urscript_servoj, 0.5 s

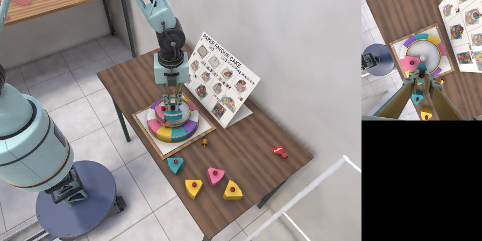R joints 22 34 124 -1 22 -81, 602 -238 204, 0 -1 -100, 86 -51 0, 18. Torso joints 201. Base. Camera 265 -797 971, 33 49 -80, 83 -56 0
servoj([0.3912, 0.5958, 2.1631, -0.0149, 0.3815, -1.4174])
rq_move(230)
set_torso([0.201])
set_base([0.000, 0.000, 0.0000])

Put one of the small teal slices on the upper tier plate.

servoj([0.3771, 0.6498, 2.1763, -0.0141, 0.3098, -1.4038])
rq_move(237)
